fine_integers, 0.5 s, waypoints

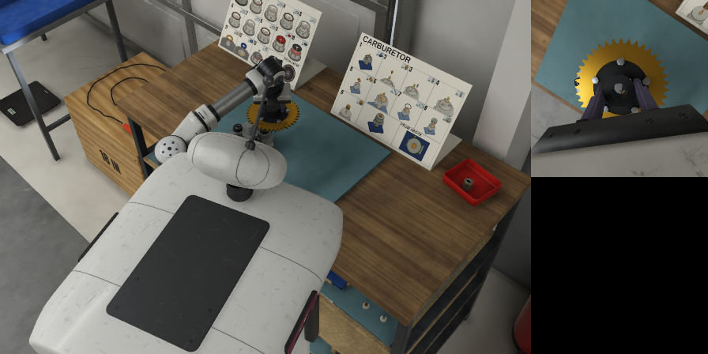R 769 228 192, 32 16 -93, 45 -90 0, 49. Base. Camera -473 -418 1447, 58 32 -75, 44 -90 -4
76867,22819,19199,-29267,-6868,-5426,4892,0,0,0

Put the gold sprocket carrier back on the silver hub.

73869,30011,16843,-28826,-8050,-5402,3891,-3,18,-1
